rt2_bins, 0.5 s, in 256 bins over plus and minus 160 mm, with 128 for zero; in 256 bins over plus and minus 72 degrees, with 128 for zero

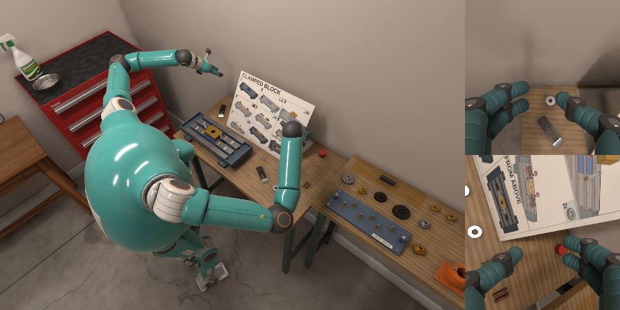R 587 -173 161, 46 29 -84, 89 -5 46, 46, tips 0 -32 145, 12 31 146, -12 31 146. L 559 395 226, 69 8 -72, 12 -99 0, 30, tips 0 24 145, 12 -23 146, -12 -23 146. Base. Camera 5 -710 1066, 28 56 -78, 82 -56 -11

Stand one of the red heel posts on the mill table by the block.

0 168 111 112 148 138 98 162 128 128 128 128 128 128 128 128 128 128 128 128 128 128 128 194 128 128 128 128 128 128 128 128 128 128 128 128
